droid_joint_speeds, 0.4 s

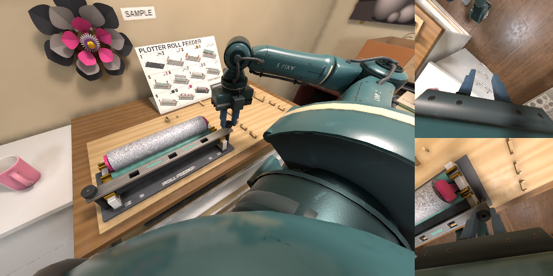R joints 89 92 -79 128 -83 98 -118, 310 -380 979, 0 1 -100, -44 -90 -1, 28. L joints 104 79 -81 124 -74 107 -112, 331 331 1047, 0 0 -100, -34 94 0, 37. Torso joints 365. Base. Head -45 45. Camera 87 -57 1295, 50 -50 -71, -71 -71 0

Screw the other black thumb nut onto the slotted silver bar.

[-0.04, 0.01, -0.03, 0.01, -0.04, -0.05, 0.00, 0.99, 0.00, 0.00, 0.00, 0.00, 0.00, 0.00, 0.00, 0.66, 0.000, 0.000, 0.000, 0.000, 0.00, 0.00]
